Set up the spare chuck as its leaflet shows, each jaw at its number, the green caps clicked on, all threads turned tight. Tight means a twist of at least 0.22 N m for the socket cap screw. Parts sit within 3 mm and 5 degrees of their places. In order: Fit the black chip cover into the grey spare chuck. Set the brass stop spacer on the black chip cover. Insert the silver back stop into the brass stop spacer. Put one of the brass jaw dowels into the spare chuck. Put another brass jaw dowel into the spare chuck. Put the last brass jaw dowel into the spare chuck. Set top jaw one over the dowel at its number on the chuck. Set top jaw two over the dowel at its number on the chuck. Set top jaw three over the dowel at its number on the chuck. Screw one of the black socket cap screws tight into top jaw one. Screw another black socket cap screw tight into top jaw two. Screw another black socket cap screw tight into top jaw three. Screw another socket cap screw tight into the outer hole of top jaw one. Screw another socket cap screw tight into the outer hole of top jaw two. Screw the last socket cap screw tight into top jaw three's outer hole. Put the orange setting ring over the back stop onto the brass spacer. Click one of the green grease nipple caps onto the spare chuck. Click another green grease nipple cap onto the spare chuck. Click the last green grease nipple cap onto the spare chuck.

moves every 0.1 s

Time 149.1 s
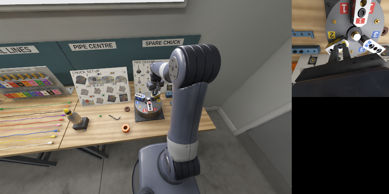C550 R513642373500600500408500461015e525537303 E495550

hold
R501500499500500500510
R501500499500500500509
hold
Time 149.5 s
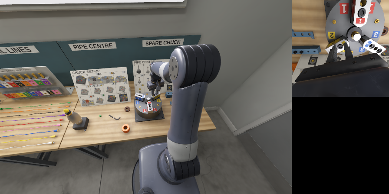C550 R513643373500600500408500461024e525537303 E495550

hold
R501498500
R503491501500498500500
R508486503500494500504
R521488510500482500500
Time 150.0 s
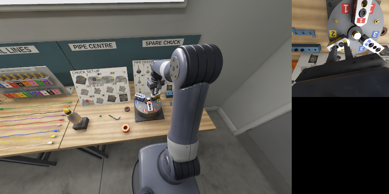C550 R515639373500600500410500457027e526536302 E495550

R535494518500470501500
R546503523500460501500
R551511525500454500500
R552517526500452500500
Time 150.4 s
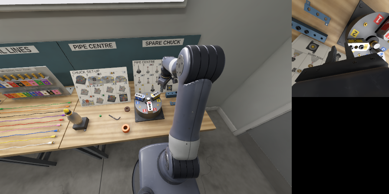C550 R533640383500600500446500416028e533540309 E495550

R553521526501450500500
R551526524501450500500
R549529523501451500500
R543532521501454500500
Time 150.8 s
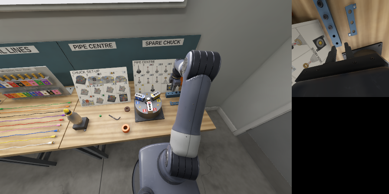C550 R555651394499600500517500401028e543550322 E495550

R536533517501459500500
R522529510500471499500
R510522504500484499500
R502512501501493500500
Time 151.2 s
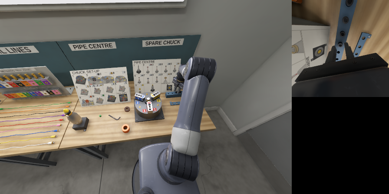C550 R566664399500600499558499419028e549559330 E495550

R500505499501498500472
R500501498
R500500499
hold
